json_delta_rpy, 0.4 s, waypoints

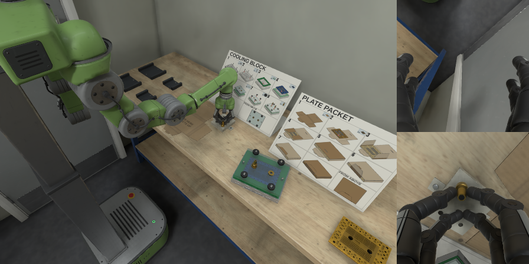R 609 -234 44, -1 0 -100, -64 77 0, 11, tips 19 -15 146, 18 12 146, -18 6 147, -18 -7 147. L 134 489 -9, 0 0 -100, -70 71 0, 126, tips 18 74 147, 18 -74 147, -18 -74 147, -18 74 147. Base. Camera -91 -759 832, 50 50 -71, 71 -70 0

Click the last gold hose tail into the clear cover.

{"right": {"position": {"x": 0.3, "y": -0.3, "z": 4.3}, "grip": 0.00, "thumb": {"thumb_x": -1.0, "thumb_y": 12.8, "thumb_z": -5.9}, "index": {"index_x": 0.0, "index_y": -20.5, "index_z": -9.1}, "middle": {"middle_x": 0.0, "middle_y": -17.3, "middle_z": -9.8}, "ring": {"ring_x": 0.0, "ring_y": 17.5, "ring_z": -9.7}}, "left": {"position": {"x": 0.0, "y": -0.1, "z": 0.0}, "rotation": {"roll": 0.1, "pitch": 0.0, "yaw": 0.0}}}
